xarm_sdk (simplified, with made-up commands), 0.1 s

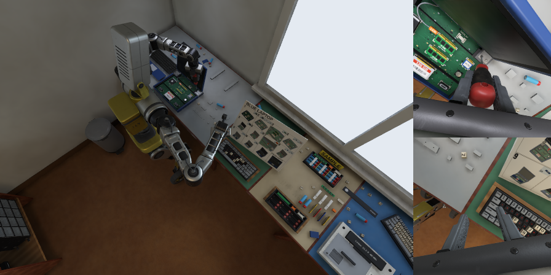R 304 -356 173, 16 20 -97, 76 -65 0, 48. L 445 90 186, 2 1 -100, 56 -83 0, 32. Base. Camera -53 -726 1268, 23 34 -91, 79 -61 -2
right.set_servo_cartesian([303.7, -356.3, 172.7, -179.7, -14.9, 49.7])
right.set_gripper_position(369)
left.set_servo_cartesian([445.2, 90.3, 185.9, 179.9, -1.2, 34.0])
left.set_gripper_position(246)
base.move(0.0, 0.0, 0.0)

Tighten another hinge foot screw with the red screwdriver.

left.set_servo_cartesian([445.2, 90.4, 181.9, 179.9, -1.2, 13.5])
left.set_gripper_position(228)
